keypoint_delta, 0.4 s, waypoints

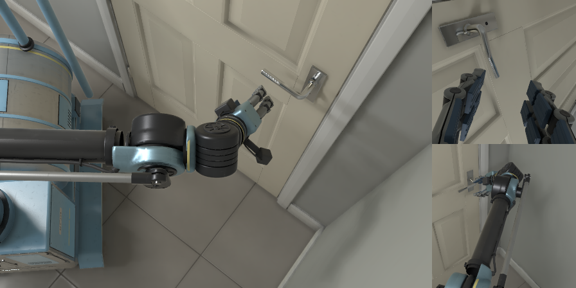R 102 983 450, 32 69 65, -76 59 -26, 55. Camera 2092, 2 94 34, 100 -3 0

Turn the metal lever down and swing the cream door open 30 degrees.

R551548553461474537518500498
